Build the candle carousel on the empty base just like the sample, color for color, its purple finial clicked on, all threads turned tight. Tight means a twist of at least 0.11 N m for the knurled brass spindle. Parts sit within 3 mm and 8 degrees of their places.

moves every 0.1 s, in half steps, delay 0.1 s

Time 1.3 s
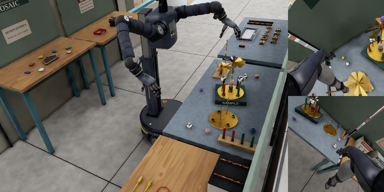C536 R481725578500600500589500454096t515488623i521606624m504606625r487607622l472604602e450638652 L629693673500600500411500546096t515512623i521394624m504394625r487393622l472396602e623666764

B500500430
B500500426
R499498502 B500500423
B500500420
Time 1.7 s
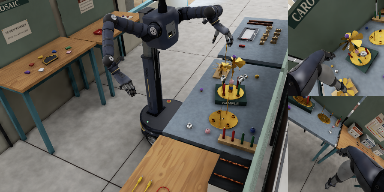C536 R443725589500600500577500436096t515488623i521606624m504606625r487607622l472604602e429638667 L608693650500600500423500564096t515512623i521394624m504394625r487393622l472396602e622666740

R499500502 B500500418
R499500502 B500500417
B500500415
L499500502 B500500414
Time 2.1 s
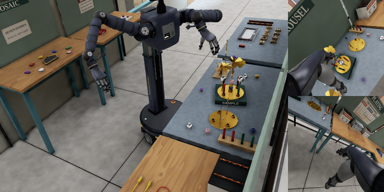C536 R404725610500600500559500419096t515488623i521606624m504606625r487607622l472604602e410638690 L578693630500600500441500581096t515512623i521394624m504394625r487393622l472396602e614666714

B500500414
B500500415
L500500500 B500500415
B500500416
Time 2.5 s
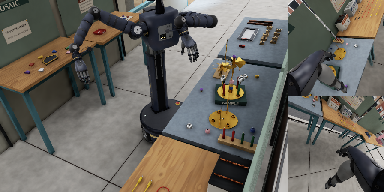C536 R370725642500600500537500407096t515488623i521606624m504606625r487607622l472604602e396638718 L543693617500600500463500593096t515512623i521394624m504394625r487393622l472396602e600666689

B500500419
B500500422
B500500425
B500500428
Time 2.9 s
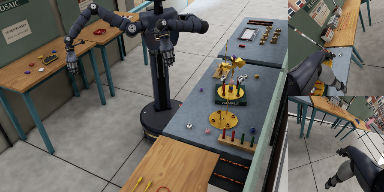C536 R346725680500600500513500401096t515488623i521606624m504606625r487607622l472604602e390638747 L508693613500600500487500599096t515512623i521394624m504394625r487393622l472396602e580666669

B500500432
B500500436
B500500441
L504500500 B500500446
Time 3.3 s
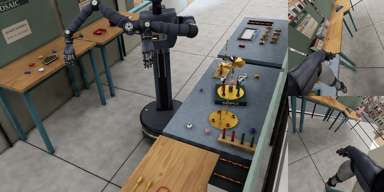C536 R334725714500600500493500400096t515488623i521606624m504606625r487607622l472604602e390638772 L479693616500600500507500600096t515512623i521394624m504394625r487393622l472396602e560666657

R501500498 B500500452
B500500458
R502498496 B500500464
B500500470
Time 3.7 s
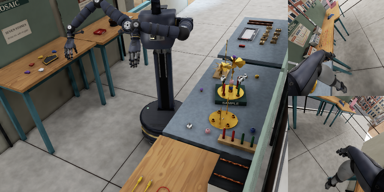C536 R330725739500600500479500402096t515488623i521606624m504606625r487607622l472604602e393638790 L460693622500600500520500598096t515512623i521394624m504394625r487393622l472396602e545666650

B500500476
L503498499 B500500483
R502500496 B500500490
L504500497
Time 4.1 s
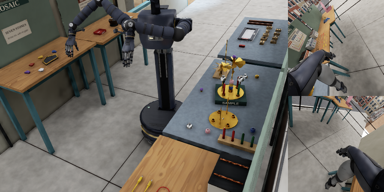C536 R329725751500600500473500404096t515488623i521606624m504606625r487607622l472604602e396638799 L452693626500600500527500596096t515512623i521394624m504394625r487393622l472396602e537666648

hold
hold
hold
hold
R500500500
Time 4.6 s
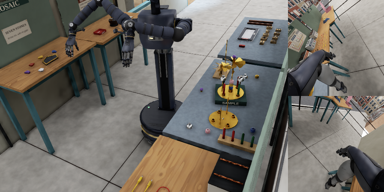C536 R329725751500600500473500404096t515488623i521606624m504606625r487607622l472604602e396638799 L452693625500600500527500596096t515512623i521394624m504394625r487393622l472396602e537666648

R500500491497500501500
R497502470493498506500
R493504444486496511500e486514496
R491506416480494515500e479520492
